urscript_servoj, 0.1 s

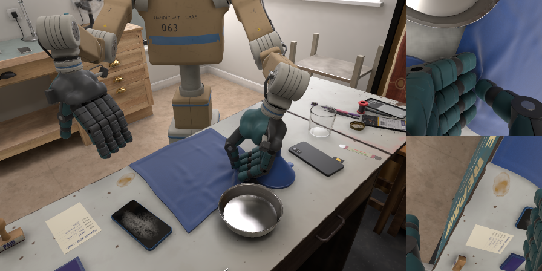R joints 68 11 52 16 -111 -57, 712 -166 147, 9 1 -100, 34 94 4, 156, tips 0 -96 181, 43 93 184, 14 93 184, -14 93 184, -43 93 184. L joints 57 24 43 -136 101 -91, 679 244 37, -2 -38 -93, -7 -92 38, 0, tips 0 15 181, 43 -8 184, 14 -8 184, -14 -8 184, -43 -8 184. Torso joints 525. Camera 1304 229 550, -82 -12 -55, -10 99 -6
servoj([1.1933, 0.1928, 0.9002, 0.2767, -1.9343, -0.9933]) # right
rq_move(0) # right
set_thumb([0.000, -0.096, 0.181]) # right
set_index([0.043, 0.093, 0.184]) # right
set_middle([0.014, 0.093, 0.184]) # right
set_ring([-0.014, 0.093, 0.184]) # right
set_little([-0.043, 0.093, 0.184]) # right
servoj([0.9950, 0.4126, 0.7576, -2.3785, 1.7640, -1.5926]) # left
rq_move(255) # left
set_thumb([0.000, 0.015, 0.181]) # left
set_index([0.043, -0.008, 0.184]) # left
set_middle([0.014, -0.008, 0.184]) # left
set_ring([-0.014, -0.008, 0.184]) # left
set_little([-0.043, -0.008, 0.184]) # left
set_torso([0.525])

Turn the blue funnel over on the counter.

servoj([1.1961, 0.1928, 0.8954, 0.2766, -1.9331, -0.9937]) # right
servoj([0.9970, 0.4274, 0.6726, -2.2841, 1.7372, -1.6452]) # left
set_thumb([0.000, -0.006, 0.172]) # left
set_index([0.043, 0.001, 0.180]) # left
set_middle([0.014, 0.001, 0.180]) # left
set_ring([-0.014, 0.001, 0.180]) # left
set_little([-0.043, 0.001, 0.180]) # left
